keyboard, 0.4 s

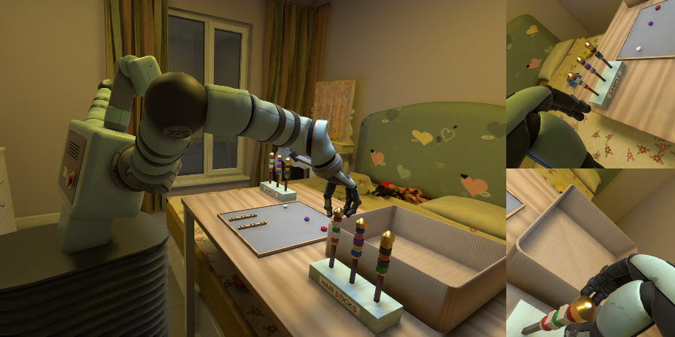R 214 240 597, 0 100 -1, 96 0 29, 31, tips 12 18 104, 18 61 105, 3 61 105. L -238 132 1264, 0 100 0, -100 0 -4, 81, tips 13 10 103, 18 -89 104, 3 -90 105. Base. Camera 1209, 1 23 97, 100 -5 0

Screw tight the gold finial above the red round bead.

R> w1 q24
